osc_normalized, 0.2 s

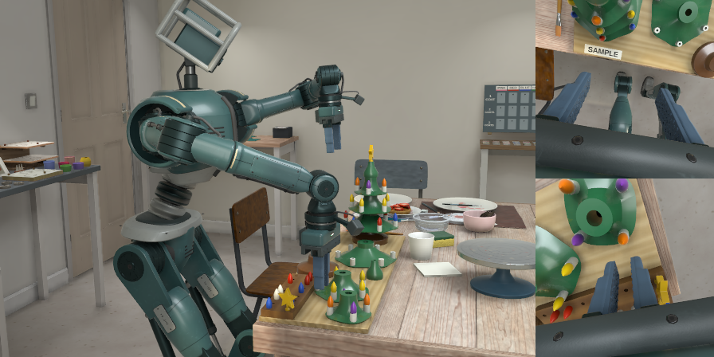R 489 -349 87, 0 0 -100, -14 -99 0, 16. L 393 194 307, 9 -1 -100, -3 -100 1, 74. Base. Camera 787 -1558 535, -32 93 -18, 95 32 -2

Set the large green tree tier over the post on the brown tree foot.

[-0.243, 0.082, 0.097, 0.000, -0.002, 0.104, 0.72, 0.129, -0.143, -0.209, -0.007, -0.163, -0.071, 0.01, 0.000, 0.000, 0.000]
